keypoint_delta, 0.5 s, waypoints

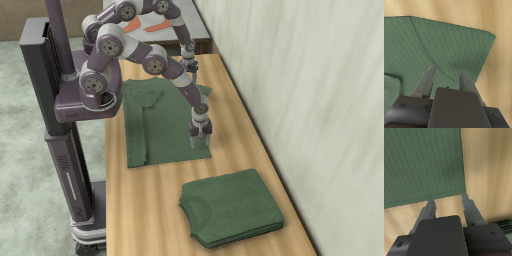R 77 1078 1106, 5 100 2, 98 -5 20, 55. L 25 1080 1595, 6 100 -3, 93 -7 -35, 53. Base. Camera 1955, 3 67 75, 100 -4 0

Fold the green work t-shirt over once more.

R524527507497495498477504494 L579527476480507508488496505 B500500500
